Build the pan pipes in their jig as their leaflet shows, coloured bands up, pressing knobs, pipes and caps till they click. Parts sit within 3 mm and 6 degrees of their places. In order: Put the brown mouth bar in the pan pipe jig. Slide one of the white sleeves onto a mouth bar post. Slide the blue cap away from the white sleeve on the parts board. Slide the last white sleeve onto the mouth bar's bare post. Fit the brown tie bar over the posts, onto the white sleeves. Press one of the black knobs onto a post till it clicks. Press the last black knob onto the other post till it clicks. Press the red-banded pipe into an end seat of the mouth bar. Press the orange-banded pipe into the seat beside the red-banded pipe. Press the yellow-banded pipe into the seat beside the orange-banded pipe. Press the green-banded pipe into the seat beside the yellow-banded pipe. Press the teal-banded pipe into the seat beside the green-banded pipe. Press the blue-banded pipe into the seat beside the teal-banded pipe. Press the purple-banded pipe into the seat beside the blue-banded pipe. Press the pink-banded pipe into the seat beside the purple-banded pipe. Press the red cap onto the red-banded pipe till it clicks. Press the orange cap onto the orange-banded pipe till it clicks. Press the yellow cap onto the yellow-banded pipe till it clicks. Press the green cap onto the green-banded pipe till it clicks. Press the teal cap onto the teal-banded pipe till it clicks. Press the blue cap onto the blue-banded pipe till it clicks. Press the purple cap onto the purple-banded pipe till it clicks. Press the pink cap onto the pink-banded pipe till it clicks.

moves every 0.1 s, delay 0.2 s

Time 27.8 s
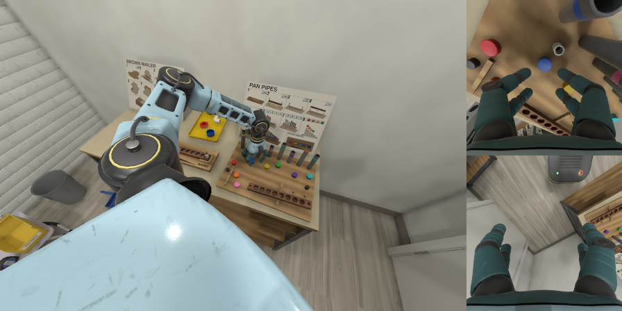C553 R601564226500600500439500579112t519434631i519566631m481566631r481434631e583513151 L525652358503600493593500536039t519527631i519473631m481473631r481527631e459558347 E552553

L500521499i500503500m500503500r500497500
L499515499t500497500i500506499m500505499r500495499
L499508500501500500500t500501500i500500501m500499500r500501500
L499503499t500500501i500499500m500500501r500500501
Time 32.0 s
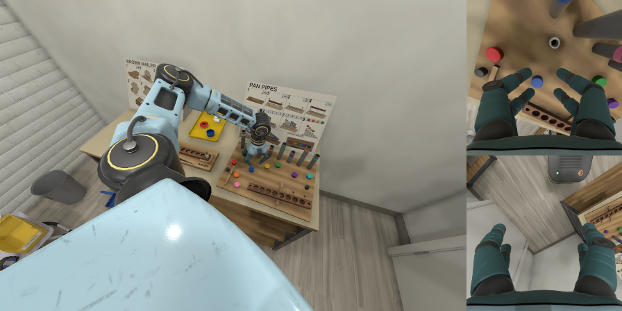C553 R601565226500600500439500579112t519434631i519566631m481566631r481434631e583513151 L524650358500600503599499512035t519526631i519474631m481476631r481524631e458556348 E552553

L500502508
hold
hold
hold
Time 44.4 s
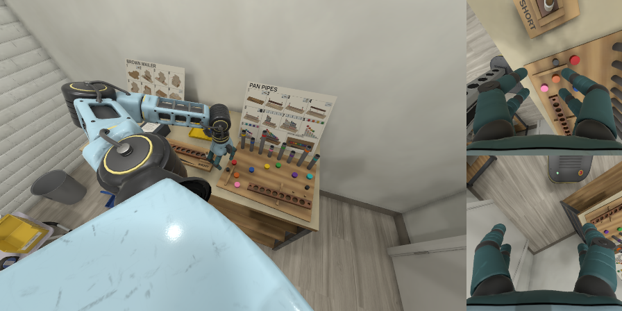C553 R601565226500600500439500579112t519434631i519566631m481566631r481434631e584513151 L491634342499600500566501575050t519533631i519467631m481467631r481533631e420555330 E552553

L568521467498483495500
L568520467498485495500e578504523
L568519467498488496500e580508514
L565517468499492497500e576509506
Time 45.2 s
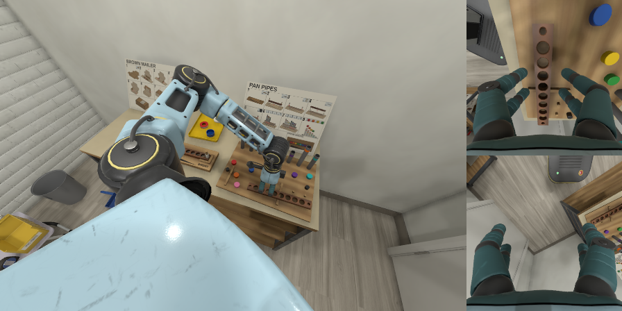C553 R601565226500600500439500579112t519434631i519566631m481566631r481434631e583513151 L540649319506600497536501593050t519533631i519467631m481467631r481533631e476559347 E552553

hold
hold
hold
hold
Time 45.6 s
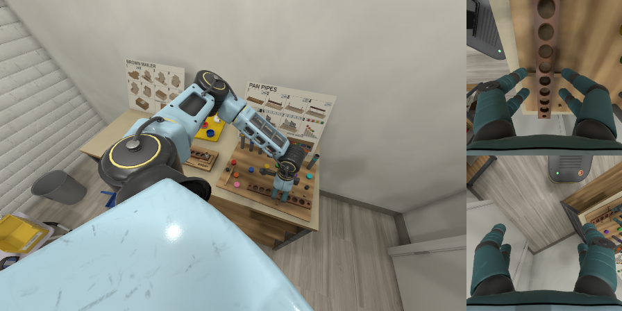C553 R601565226500600500439500579112t519434631i519566631m481566631r481434631e583513151 L546650316506600497536500593050t519533631i519467631m481467631r481533631e481560346 E552553

hold
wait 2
L498499500
hold
hold
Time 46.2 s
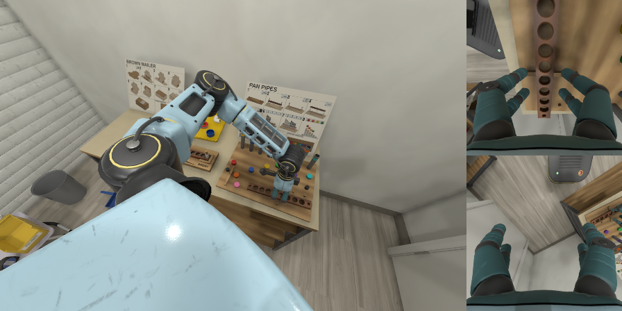C553 R601565226500600500439500579112t519434631i519566631m481566631r481434631e583513151 L547650316507600497536500593050t519533631i519467631m481467631r481533631e481560346 E552553

L499500500
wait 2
L499510500t500498500i500503500m500503500r500497500
L500519500t500495500i500508499m500508499r500492499
L500521500t500499500i500502500m500502500r500498500
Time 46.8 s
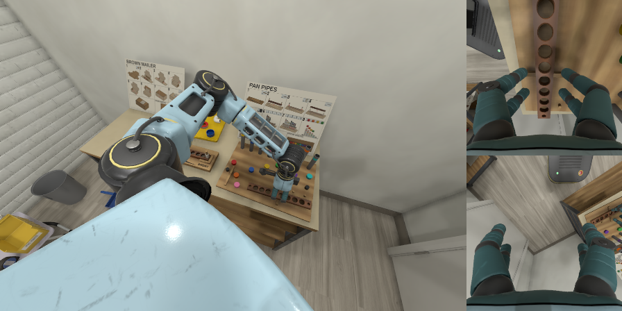C553 R601565226500600500439500579112t519434631i519566631m481566631r481434631e583513151 L546650316507600497536500593050t519533631i519467631m481467631r481533631e481560346 E552553

L500516500t500495499i500508499m500508499r500492499
L499509499t500499500i500499500m500499500r500501500
hold
Lm500497501r500503501
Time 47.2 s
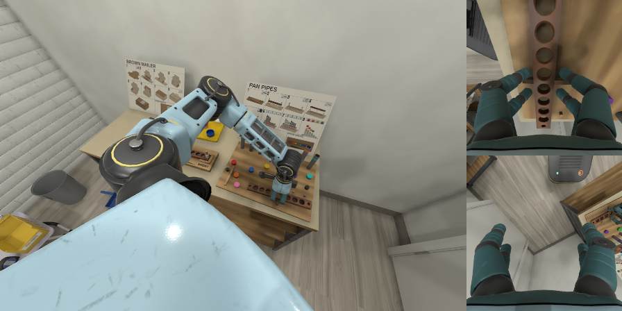C553 R601565226500600500439500579112t519434631i519566631m481566631r481434631e583513151 L547657316507600497536500593040t519529630i519473631m481473630r481527630e483563345 E552553

hold
hold
Lt500495500i500504500m500505500r500495500
L499500500
Li500504500m500505500r500495500
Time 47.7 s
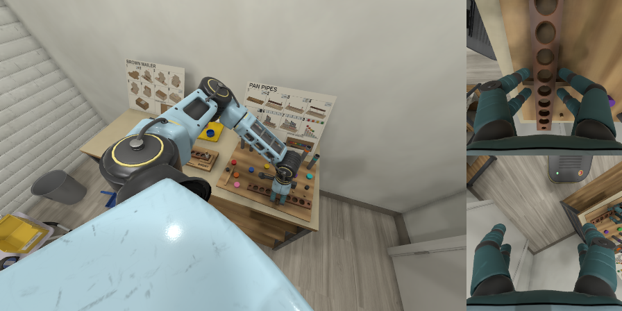C553 R601565226500600500439500579112t519434631i519566631m481566631r481434631e583513151 L547658316507600497536500593041t519528631i519471631m481471631r481529631e483564345 E552553

Lt500495500i500504500m500505500r500495500
Li500504500m500505500r500495500
Lt500501500i500504500m500502500r500499500
Lt500494498i500511497m500512496r500488496
Lt500485495i500523492m500524491r500476491
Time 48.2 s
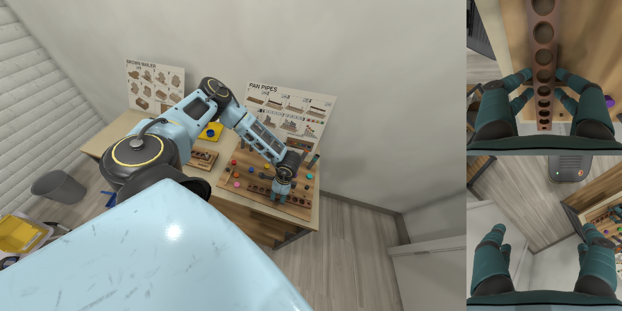C553 R601565226500600500439500579112t519434631i519566631m481566631r481434631e583513151 L546658316507600497536500593031t519523631i519475631m481476631r481524631e483564345 E552553

Lt500478491i500531486m500532485r500467485
hold
Lt500480492r500469485
hold
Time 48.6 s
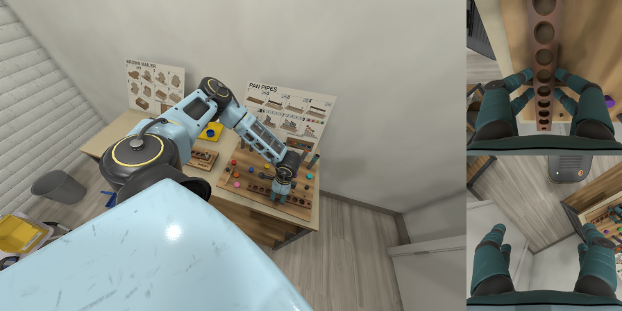C553 R601565226500600500439500579112t519434631i519566631m481566631r481434631e583513151 L546658316507600497536500593028t519522630i519477631m481478631r481522631e483564345 E552553

Lt500481493
L499498500
L498492500
L496481502
L486470508
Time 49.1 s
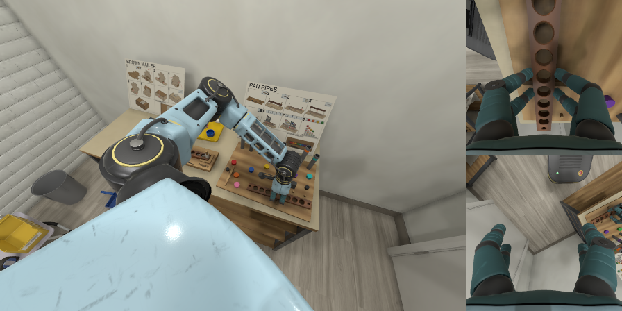C553 R601565226500600500439500579112t519434631i519566631m481566631r481434631e583513151 L546658316507600497536500593028t519521630i519477631m481478631r481521631e483564345 E552553

L470462517
L454459527500500501500e443477507
L443460534e428477502
L437464537500500502500
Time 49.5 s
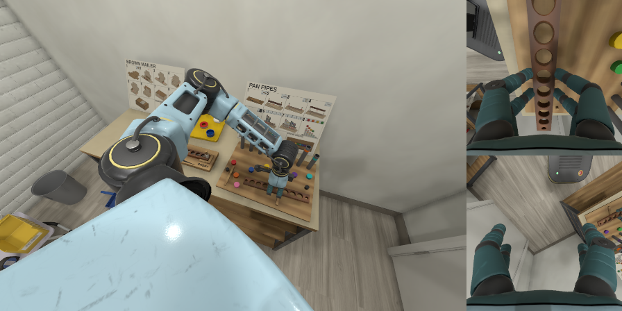C553 R601565226500600500439500579112t519434631i519566631m481566631r481434631e583513151 L538645322507600498536500593028t519521630i519477631m481478631r481521631e469557348 E552553

L434468538501499502500
L433471538
L432474539501499502500
L431477540501499503500
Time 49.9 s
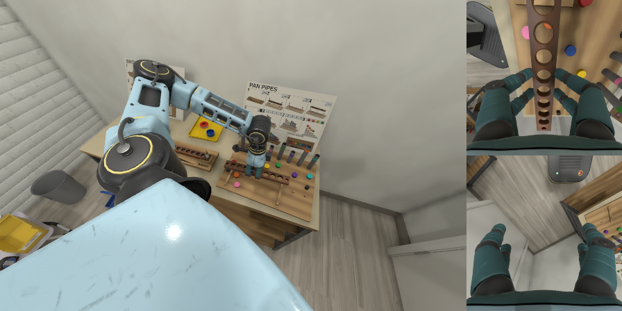C553 R601564226500600500439500579112t519434631i519566631m481566631r481434631e584513151 L519634333507600498536499593028t519521630i519477631m481478631r481521631e448553346 E552553

L430480541
L429483541501499503500
L428486541501499503500e462509458
L428489542501499503500e469510461
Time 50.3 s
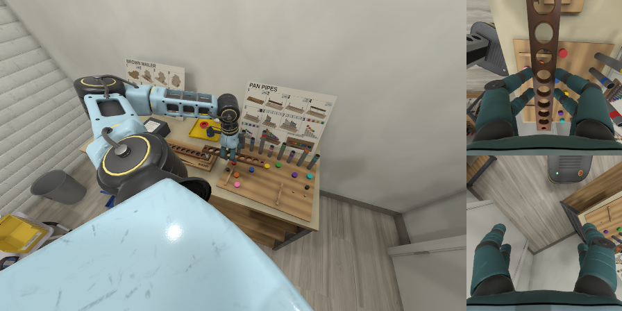C553 R601564226500600500439500579112t519434631i519566631m481566631r481434631e584513151 L495626348506600499535499594028t519521630i519477631m481478631r481521631e422555332 E552553

L428492542e477508467
L428497542501499503500e483503474
L427502542e488502480
L428507542e493500488
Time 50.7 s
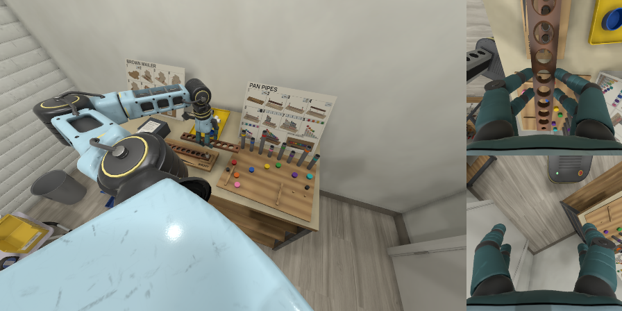C553 R601565226500600500439500579112t519434631i519566631m481566631r481434631e584513151 L471622363504600500534499594028t519521630i519477631m481478631r481521631e410558318 E552553

L428514541501499502500e498502496
L432522539e502502503
L437530536e506503510
L448531530
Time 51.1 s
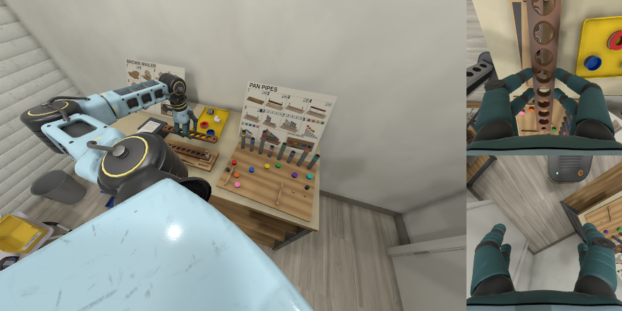C553 R601565226500600500439500579112t519434631i519566631m481566631r481434631e584513151 L446626378502600500533500594028t519521630i519477631m481478631r481521631e407559313 E552553

L461527521502500502500
L476519512
hold
hold
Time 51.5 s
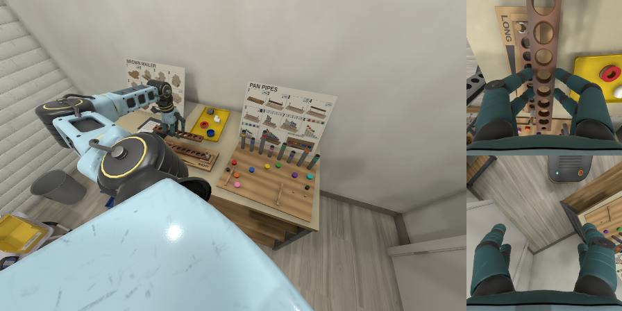C553 R601564226500600500439500579112t519434631i519566631m481566631r481434631e584513151 L428637389502600500533500595028t519521630i519477631m481478631r481521631e410559317 E552553

hold
L499499499
hold
L504500494t500482493i500531485r500470486
L511500485
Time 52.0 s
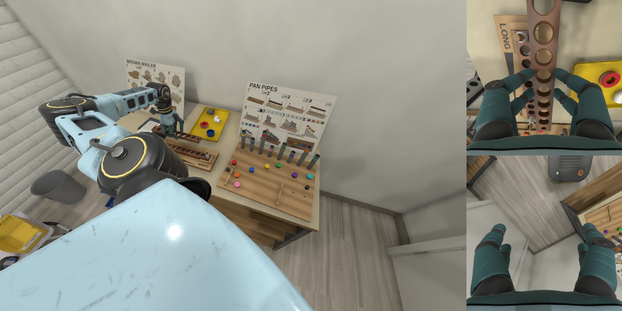C553 R601565226500600500439500579112t519434631i519566631m481566631r481434631e584513151 L427638389501600501533499594028t519521630i519477631m481478631r481521631e410559318 E552553

L519500475499500500500e492501487
L524499467e490501483
L524499467e491501484
L519500473499500500500e494500489
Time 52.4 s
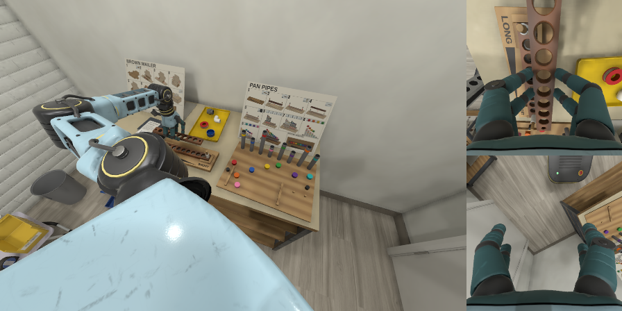C553 R601565226500600500439500579112t519434631i519566631m481566631r481434631e584513151 L432638384500600501533499595028t519521630i519478631m481478631r481521631e408559314 E552553

L513501483
L506503491
L502504496
hold
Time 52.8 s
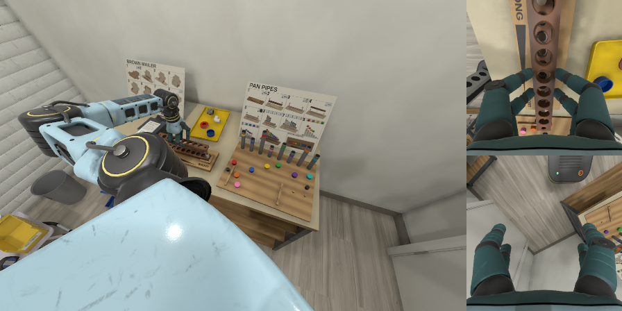C553 R601565226500600500439500579112t519434631i519566631m481566631r481434631e584513152 L438639376500600500533500595028t519521630i519478631m481478631r481521631e406559311 E552553

hold
hold
hold
hold
hold
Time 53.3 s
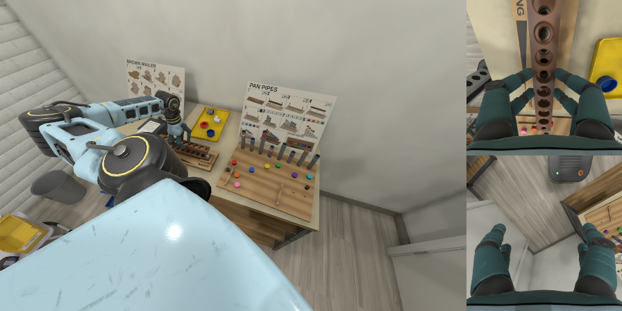C553 R601565226500600500439500579112t519434631i519566631m481566631r481434631e584513151 L438640375500600500533500595028t519521630i519478631m481478631r481521631e406559311 E552553

L500499498
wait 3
L500500499500501500500
L500501499
L500502499
L500503499
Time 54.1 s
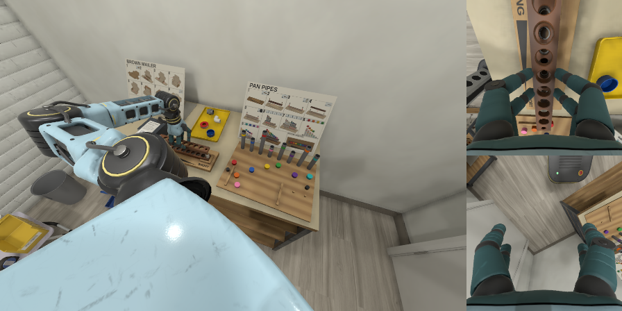C553 R601565226500600500439500579112t519434631i519566631m481566631r481434631e584513151 L438640375500600500533500594028t519521630i519478631m481478631r481521631e406559311 E552553

L500504499
L500504499
L500504499
hold
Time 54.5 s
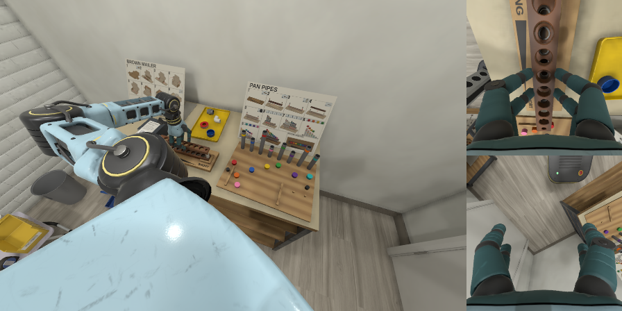C553 R601565226500600500439500579112t519434631i519566631m481566631r481434631e584513151 L438641375500600500533500594028t519521630i519478631m481478631r481521631e406559311 E552553

hold
hold
L500504499
L500509499
L500510499
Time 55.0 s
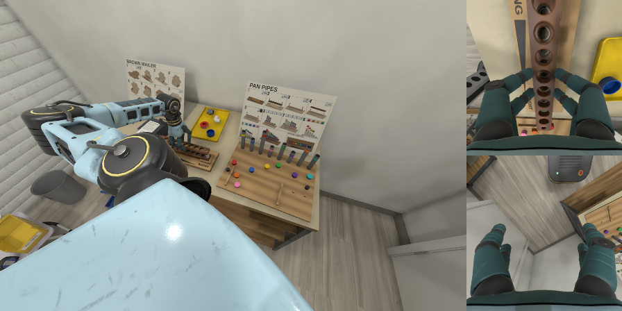C553 R601565226500600500439500579112t519434631i519566631m481566631r481434631e584513151 L438642375500600500533500594028t519521630i519478631m481478631r481521631e406559311 E552553

L500508499
L500504499
hold
hold
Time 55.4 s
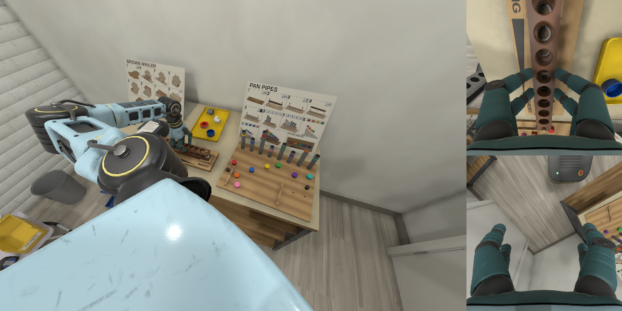C553 R601565226500600500439500579112t519434631i519566631m481566631r481434631e584513151 L438646375500600499533500594028t519521630i519478631m481478631r481521631e407560313 E552553

hold
L500500499t500491497i500517494m500517494r500484494
L500499499t500501500i500501500m500499500r500499500
L501491498t500502500i500498500m500498500r500502500
L505482497t500504500i500496500m500496500r500504500e497502494
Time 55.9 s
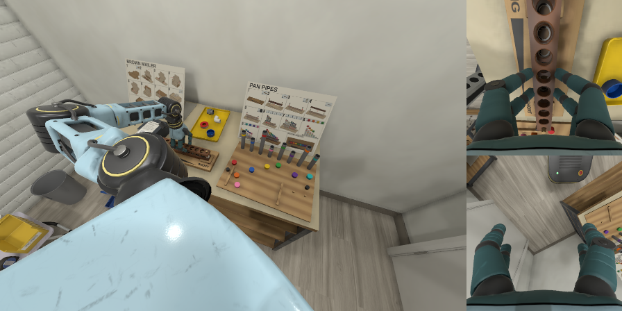C553 R601565226500600500439500579112t519434631i519566631m481566631r481434631e584513151 L438646375500600500534500594028t519521630i519477631m481478631r481522631e407560313 E552553

L519477493499500499500t500505500i500495500m500495500r500506500
L536478487499499499500t500505501i500495500m500495500r500506500
L554485481499498499500i500497500r500504500
L567491477499496498500m500498500e510500517
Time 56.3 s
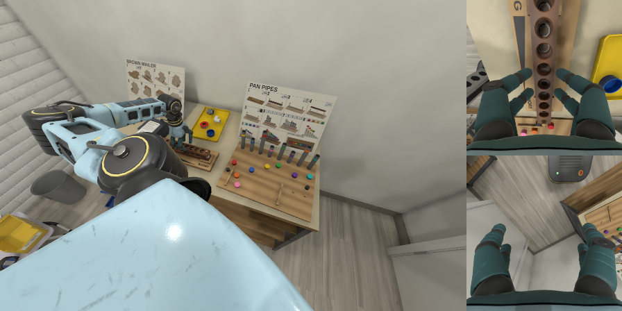C553 R601565226500600500439500579112t519434631i519566631m481566631r481434631e584513151 L441642374501600499533500594036t519526630i519474631m481474631r481526631e406560311 E552553

L574497474499495498500e516501525
L576500474499494497500
L577503473499494496500
L576505474499494496500
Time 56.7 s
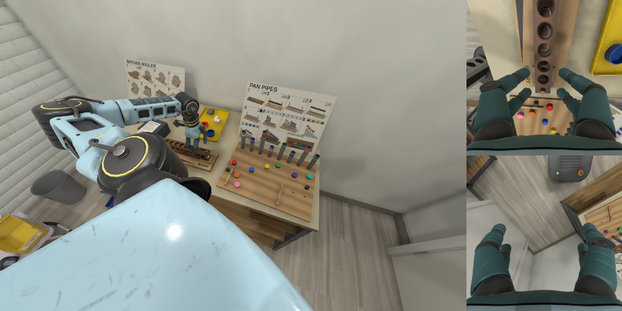C553 R601565226500600500439500579112t519434631i519566631m481566631r481434631e584513151 L466638366502600499529501596042t519529631i519471631m481470631r481529631e411559320 E552553

L576506473499493496500
L577506473499493496500
L577507473499493495500
L577508473499492495500
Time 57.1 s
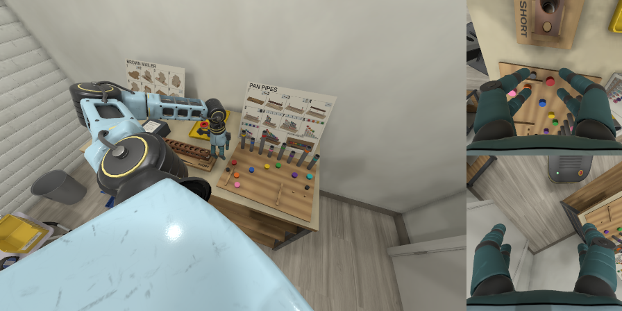C553 R601565226500600500439500579112t519434631i519566631m481566631r481434631e584513151 L493640357506600498521500598042t519529631i519471631m481470631r481529631e426555335 E552553

L576509473500492495500
L576508473500493495500
L576509473500493495500
L577509473500493495500
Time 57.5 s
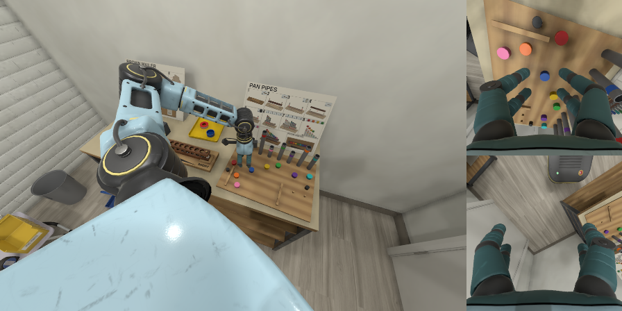C553 R601565226500600500439500579112t519434631i519566631m481566631r481434631e584513151 L519643348510600499512500599042t519529631i519471631m481470631r481529631e449553346 E552553

L577509473500494496500
L577509473500494496500
L577509474500495496500
L576509474500495496500e570514480
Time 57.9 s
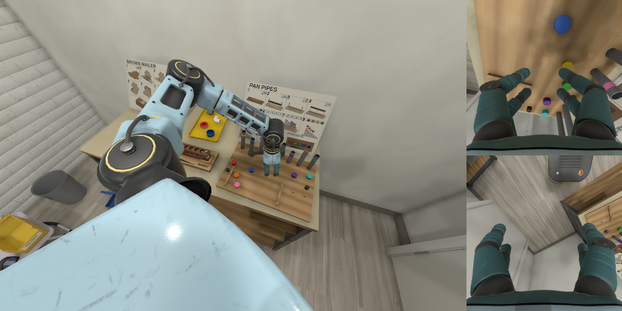C553 R601565226500600500439500579112t519434631i519566631m481566631r481434631e583513151 L546646339514599499504500600042t519529631i519471631m481470631r481529631e475556347 E552553

L574508475e568514473
L569507476
L555505481
L539503486
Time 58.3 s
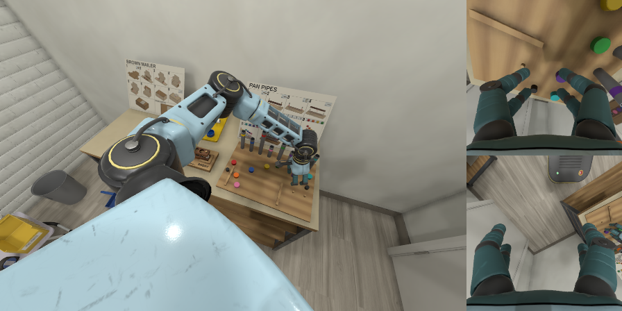C553 R601565226500600500439500579112t519434631i519566631m481566631r481434631e583513151 L570649331516599500499501600042t519529631i519471631m481470631r481529631e494559342 E552553

L521502492
L509500497
hold
hold
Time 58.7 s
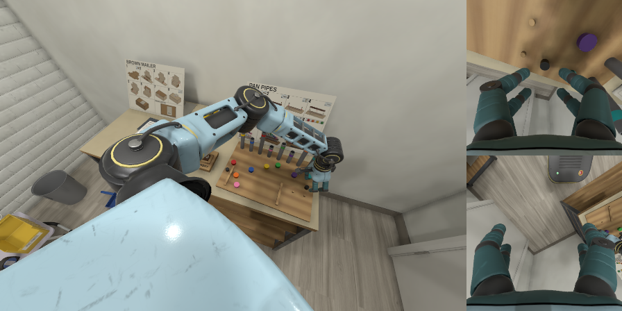C553 R600565226500600500439500579112t519434631i519566631m481566631r481434631e583513151 L586651326516599500499500600042t519529631i519471631m481470631r481529631e507564333 E552553

hold
hold
hold
L499500501
L498500502
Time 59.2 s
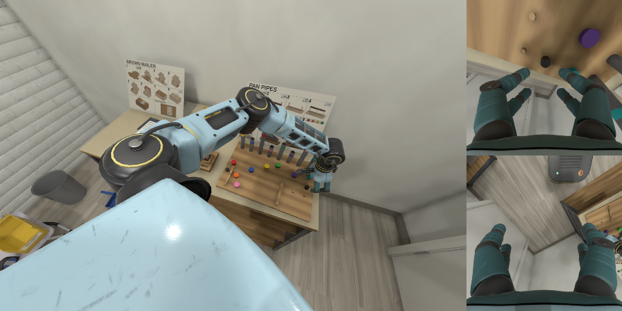C553 R600565226500600500439500579112t519434631i519566631m481566631r481434631e583513151 L586651326517599500499500600042t519529631i519471631m481470631r481529631e508564333 E552553

hold
hold
hold
L499504499t500495500i500505500m500505500r500495500
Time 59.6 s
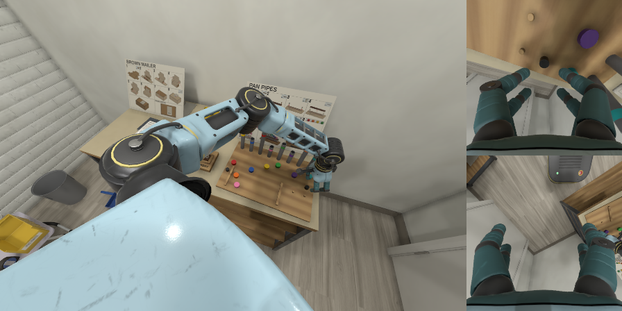C553 R600565226500600500439500579112t519434631i519566631m481566631r481434631e583513151 L586651326517599500499500600042t519529631i519471631m481470631r481529631e507564333 E552553

L499509499
L499513499t500495500m500505500r500495500
L499514500t500495500i500505500m500505500r500495500
L499513500500499499500t500496500i500504500m500505500r500495500
L499511499t500499500i500501500m500501500r500499500
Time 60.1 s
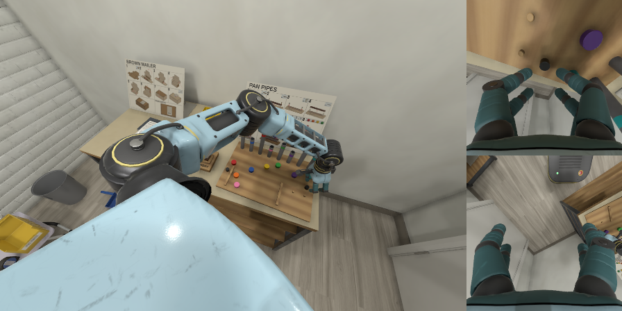C553 R600565226500600500439500579112t519434631i519566631m481566631r481434631e583513151 L586654326517599500499500600034t519524631i519475631m481474631r481525631e508566332 E552553

L499506500t500494498i500509497m500509497r500491497
Lt500499500i500502500m500502500r500498500
Lt500495499i500507498m500508498r500492498
Lt500491497i500513496m500513496r500487496
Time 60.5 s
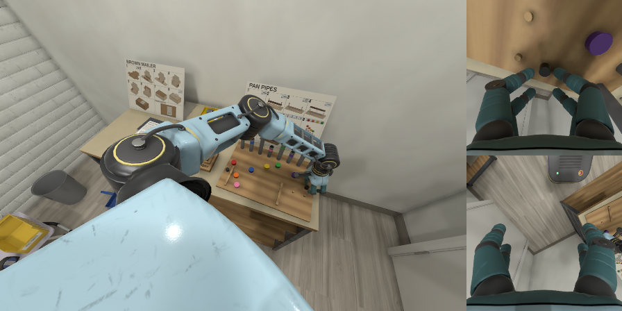C553 R600565226500600500439500579112t519434631i519566631m481566631r481434631e583513151 L586658326518598500498500600026t519521631i519479630m481479631r481521631e509568331 E552553

Lt500501500i500498501m500498501r500502501
Lt500503501m500500502r500499502
L499500500m500499503r500501503
L499501500t500502501
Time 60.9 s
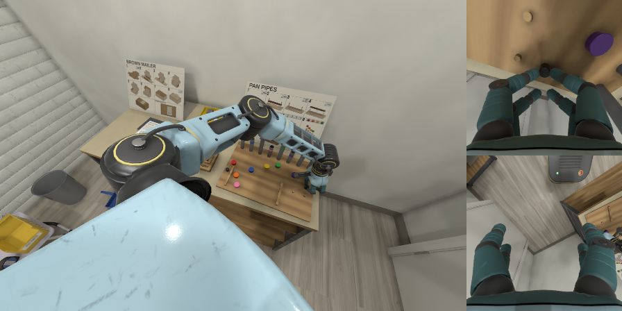C553 R600565226500600500439500579112t519434631i519566631m481566631r481434631e583513151 L586658326518598500498500600014t519516629i519485629m481489628r481511628e509568331 E552553

Lm500504500r500497500
L499501499t500497499i500506499m500504498r500496498
Lt500496500i500504500m500502500r500498500
L499499500t500496500i500504500
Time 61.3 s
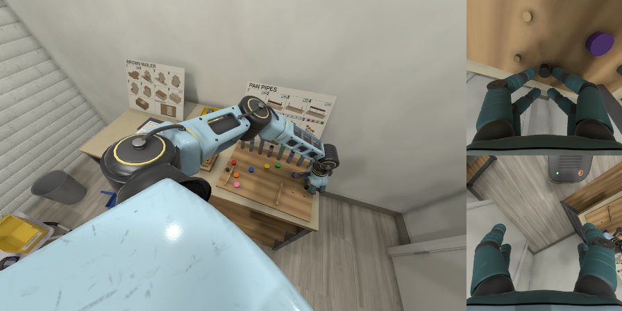C553 R600565226500600500439500579112t519434631i519566631m481566631r481434631e583513151 L586659326518598500498500600023t519519631i519480631m481488631r481512631e509568331 E552553

L499498500t500497501i500503501
L498495500t500501500i500501500
L496486501t500497499i500505498m500505498r500495498
L491477503t500494497i500510496m500510496r500490496
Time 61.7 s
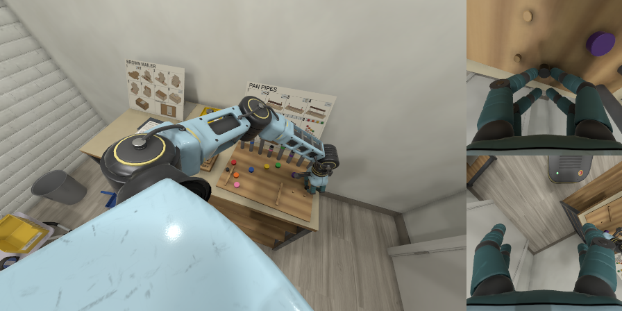C553 R600565226500600500439500579112t519434631i519566631m481566631r481434631e583513151 L586659326518598500498500600016t519516631i519484631m481489631r481511631e509568331 E552553

L475470509t500490496i500513494m500513493r500487493
L455468515m500510495r500490495
L438470521i500513495m500510496r500490496
L428475524
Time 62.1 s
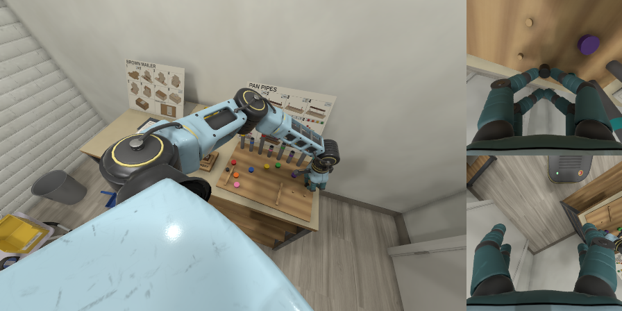C553 R600565226500600500439500579112t519434631i519566631m481566631r481434631e583513151 L583652327518598500498500600013t519515630i519486630m481494629r481506629e505564335 E552553

L423480526e427478524
L421484526
L421487526
L421489525
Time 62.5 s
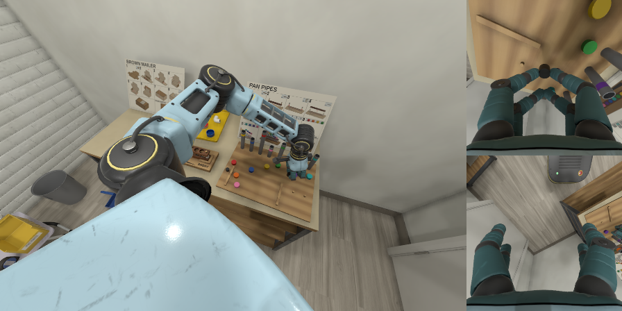C553 R601565226500600500439500579112t519434631i519566631m481566631r481434631e583513151 L561643335519598501498500600013t519514630i519486630m481494629r481506629e482555346 E552553

L421490526
L420492526
L420493526500501501500
L420495526
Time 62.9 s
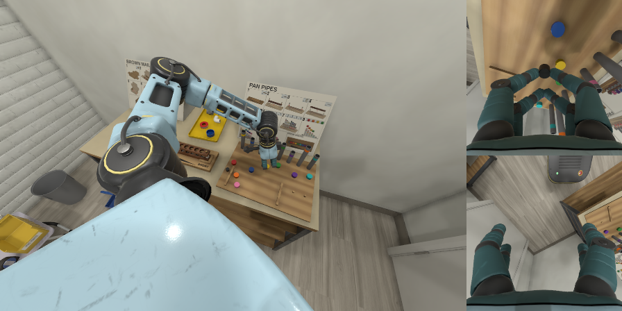C553 R601565226500600500439500579112t519434631i519566631m481566631r481434631e583513151 L530638346519598500498500600013t519514630i519486630m481494629r481506629e446553345 E552553

L420496526
L421498526e443510455
L423499525e452509455
L428501524e463509459
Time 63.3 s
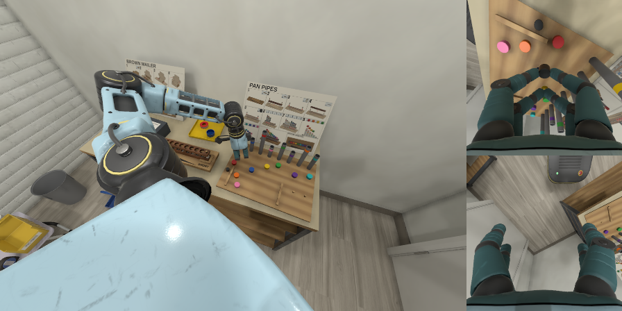C553 R601565226500600500439500579112t519434631i519566631m481566631r481434631e584513151 L506636354519598500499500600013t519514630i519486630m481494629r481506629e426555335 E552553

L441502519
L457502513
L476502507
L489501503
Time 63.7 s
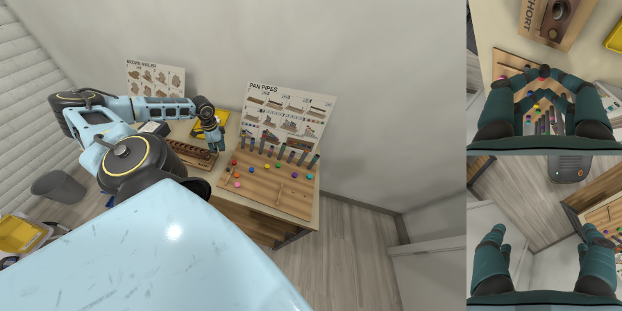C553 R601565226500600500439500579112t519434631i519566631m481566631r481434631e584513151 L479637364519598500499500600013t519514630i519486630m481494629r481506629e411558319 E552553

hold
hold
hold
hold
